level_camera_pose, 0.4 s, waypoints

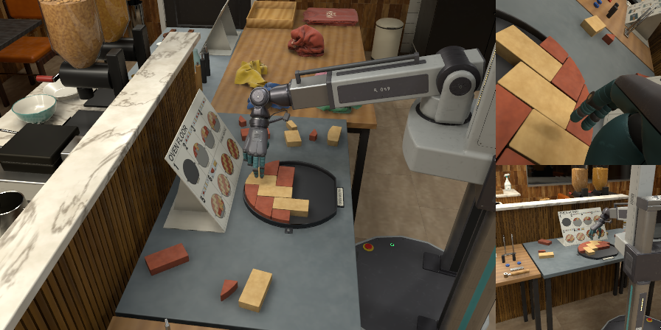R 25 873 1173, 0 100 0, -18 0 -98, 52, tips 15 14 122, 24 81 123, 6 81 123, -9 31 78, -18 32 70. Base. Camera 1745, -1 59 81, 100 2 0
R506718543500600500482500402052t500500500i500500500m500500500r500500500l500500500 B500500500

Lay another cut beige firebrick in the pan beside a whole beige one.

R506718543499600500482500402052t500500501i499499500m500501500 B533502500
